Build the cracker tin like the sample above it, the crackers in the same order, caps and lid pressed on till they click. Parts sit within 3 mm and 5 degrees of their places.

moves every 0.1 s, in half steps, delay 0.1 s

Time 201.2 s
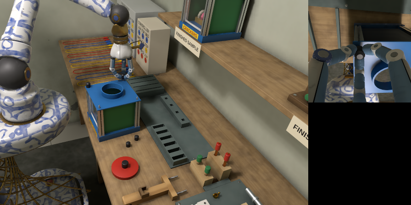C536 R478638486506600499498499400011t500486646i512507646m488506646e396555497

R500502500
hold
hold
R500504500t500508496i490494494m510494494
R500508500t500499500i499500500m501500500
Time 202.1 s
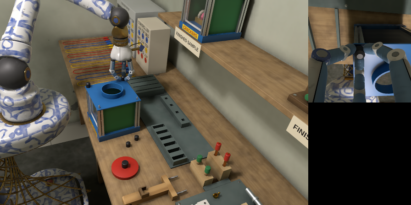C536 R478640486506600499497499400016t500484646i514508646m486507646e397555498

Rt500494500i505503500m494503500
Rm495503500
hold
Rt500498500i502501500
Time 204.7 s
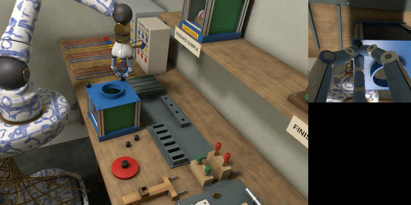C536 R478636485501600500498500400001t500492646i507504647m492504646e400554496

R499502504t500496499i501501498m499501499e499506506
R500482502t500487500i510506500m490506500
R499458496t500485501i514508500m487508500
R502438484
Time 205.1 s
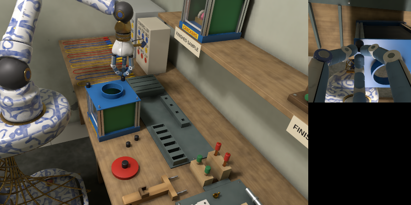C536 R478633486500600500498500400012t500484646i511506646m488506646e399555496

R507434471500498500500
R512456447500496500500
R515486423500496502500i501501500
R518514410500496502500
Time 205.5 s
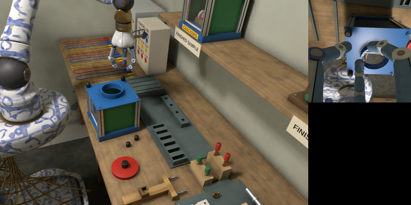C536 R479622476500600500500500400031t500476647i521512647m479511646e399550491

R519532406500494500500e544494477
R519540404500494500500e548498478
R519540404498494500500e553500475
R519540404498494500500e556502471
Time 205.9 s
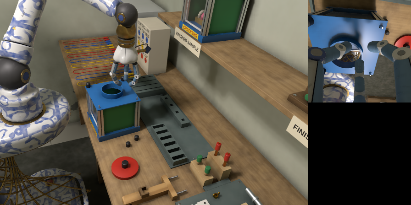C536 R484629456499600501504501400032t500476647i521512647m479512646e409548484

R519540406498494500500e558504470
R519538406498494498500e560508468
R519538406500494498500e563512465
R519538404500494500500
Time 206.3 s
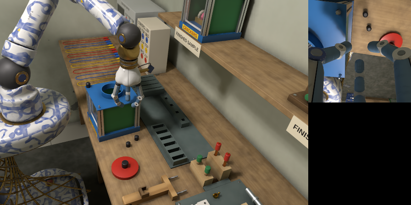C536 R488638434500600500508500400032t500476647i521512647m479512646e422549477

R521538406498494500500
R519538406498494498500
R518538408498494498500
R515538421498494500500
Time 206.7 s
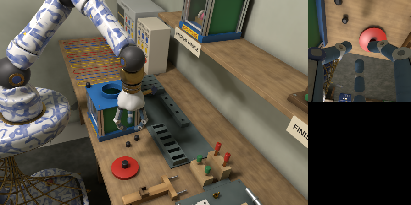C536 R492647413500600501513501401032t500476647i521512647m479512646e437553467

R513536443500494500500
R502526492500494498500e513514497
R492518537498492498500
R486514573498492500500
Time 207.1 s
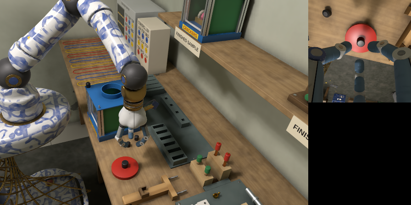C536 R494654406500600501518501402032t500476647i521512647m479512646e445558460

R482518588500494500500
R483534584500496500500
R485552566
R491556539500498500500
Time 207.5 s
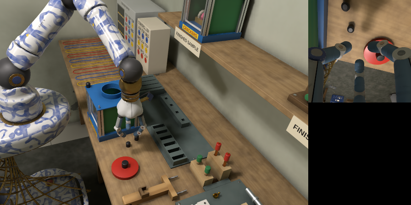C536 R490660424500600500522500403032t500476647i521512647m479512646e438556470

R496548518
R499528506
hold
hold
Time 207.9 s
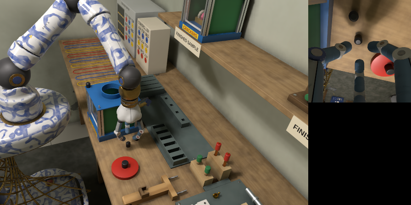C536 R489669427500600500523500403032t500476647i521512647m479512646e440559472

hold
R500516502e509510504
R500532502e517518506
R500536502
R498534502
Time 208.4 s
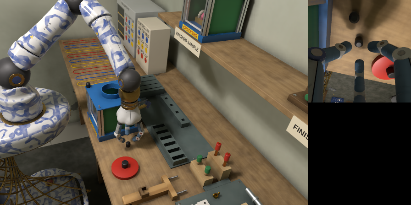C536 R489672428500600500523500403032t500476647i521512647m479512646e442561473

R498532502
R500528500
R500516500
hold
